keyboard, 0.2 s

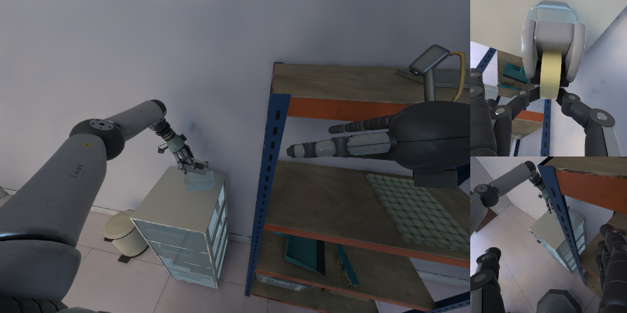R 145 152 225, -63 50 59, 76 27 59, 126, tips 0 -75 145, 23 74 147, 0 74 147, -23 74 147. L -223 515 644, 47 88 5, -12 1 99, 12, tips 0 16 144, 23 -89 140, 0 -14 146, -23 -80 145. Camera 719, 0 61 79, 100 0 0

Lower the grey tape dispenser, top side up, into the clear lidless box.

L> d1 s1 x12
